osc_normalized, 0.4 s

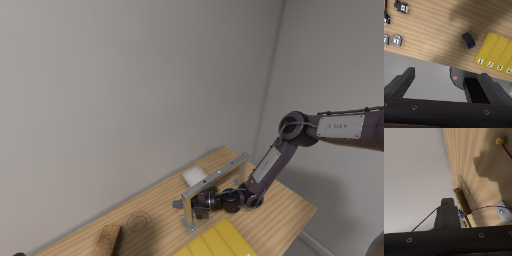R 576 -36 66, 77 62 -17, -33 14 -93, 0. L 424 320 344, 0 0 -100, 0 -100 0, 110. Base. Camera 245 194 671, 59 -60 -55, -73 -68 -4

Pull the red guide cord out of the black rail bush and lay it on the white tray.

[-0.006, -0.094, 0.003, -0.098, -0.026, -0.171, 1.00, 0.000, 0.000, 0.000, 0.000, 0.000, 0.000, -1.00, 0.000, 0.000, 0.000]
